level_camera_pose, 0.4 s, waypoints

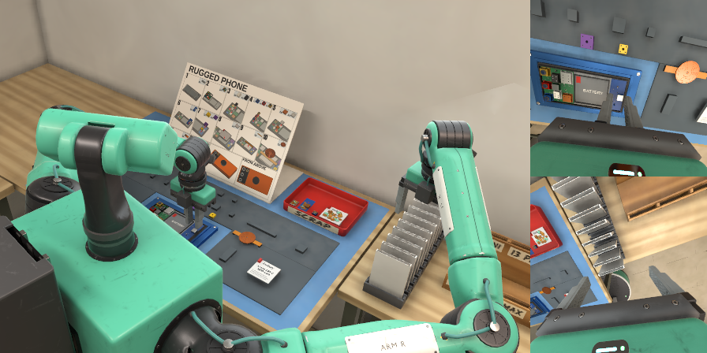R 376 759 881, 0 100 0, 72 0 -70, 110. L -142 948 1068, -1 100 0, 83 1 -56, 21. Base. Camera 996, 3 60 80, 100 -5 0
R594690470500600500572500430110 L465737517499600500583501444021 B500500500

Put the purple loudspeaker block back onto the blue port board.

L462735537499600500583501444029
